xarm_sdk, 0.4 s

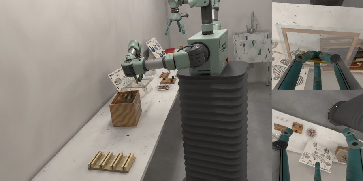R 372 -427 488, 0 0 -100, 0 100 0, 142, tips 0 -82 147, 71 41 147, -71 41 147. L 506 17 243, 1 -4 -100, -70 71 -3, 0, tips 0 5 146, 5 -4 146, -6 -4 146. Base. Camera -354 1520 786, 48 -81 -34, -87 -47 -13
right.set_servo_cartesian([371.7, -426.7, 487.9, 179.9, -0.1, -179.9])
right.set_gripper_position(850)
right.move_thumb(0.0, -81.8, 146.7)
right.move_index(70.7, 40.7, 146.7)
right.move_middle(-70.7, 40.7, 146.7)
left.set_servo_cartesian([505.9, 16.7, 243.2, -178.0, -1.0, -135.6])
left.set_gripper_position(0)
left.move_thumb(0.0, 4.7, 146.0)
left.move_index(5.1, -4.2, 145.7)
left.move_middle(-5.5, -4.2, 146.4)
base.move(0.0, 0.0, 0.0)

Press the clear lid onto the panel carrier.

right.set_servo_cartesian([371.2, -427.3, 487.9, 180.0, 0.0, -179.9])
left.set_servo_cartesian([538.4, 140.0, 251.8, -176.9, -2.0, -129.7])
left.set_gripper_position(157)
left.move_thumb(0.0, -16.9, 131.4)
left.move_index(-19.6, 11.0, 124.9)
left.move_middle(21.1, 11.8, 123.6)
base.move(0.0, -0.1, 0.0)
